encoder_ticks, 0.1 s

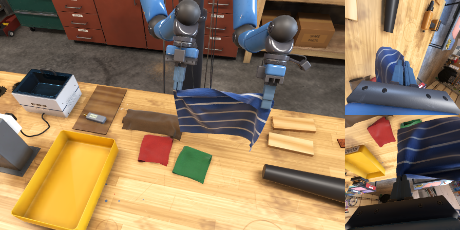R joints -33 32 101 -23 -101 28, 619 36 1236, 61 -6 -79, 10 99 0, 2. L joints 15 26 108 12 -99 -104, 644 315 1213, 59 -5 -80, 80 -7 59, 7. Torso joints 845. Camera 1181 132 1799, -61 -13 -78, -16 99 -4
1667,2417,3192,1781,898,2368,2,2214,2342,3276,2182,924,863,7,845

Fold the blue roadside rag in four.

1637,2459,3120,1768,918,2401,0,2259,2369,3224,2204,936,824,6,845
